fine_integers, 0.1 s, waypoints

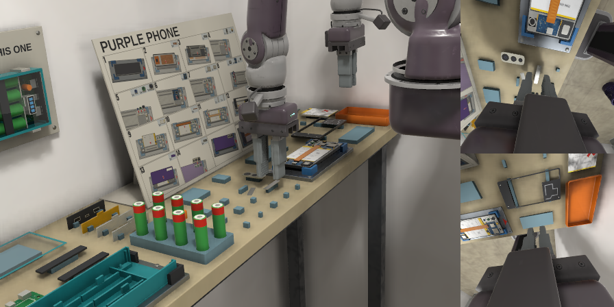R 370 -256 127, -1 0 -100, 0 -100 0, 12. L 367 109 38, 1 0 -100, -100 -1 -1, 23. Base. Camera -137 954 394, 54 -78 -31, -83 -55 -7
37046,-25562,12744,31406,32,-110,1196,36675,10878,3812,-22296,22088,-69,2287,0,0,0

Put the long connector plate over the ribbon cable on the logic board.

37057,-25530,12725,31415,-51,-112,1196,36679,10875,2647,-22348,22092,-49,1587,18,19,0
